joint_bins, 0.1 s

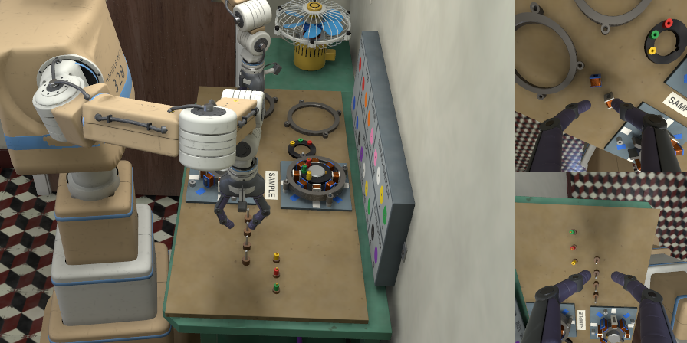R joints 105 39 -118 117 -68 2 -6, 342 -271 986, 0 0 -100, -99 14 0, 30, tips 0 -23 146, 0 23 146. L joints 92 19 -120 83 -61 6 -90, 420 215 913, -1 0 -100, 42 -91 0, 30, tips 0 23 146, 0 -23 146. Torso joints 605. Base. Camera 221 -1295 2049, 11 74 -66, 99 -12 3

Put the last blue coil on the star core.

128 128 128 128 128 128 128 60 128 128 128 128 128 128 125 127 126 120 130 129 125 60 128 128 128 128 128 128 128 128 128 128
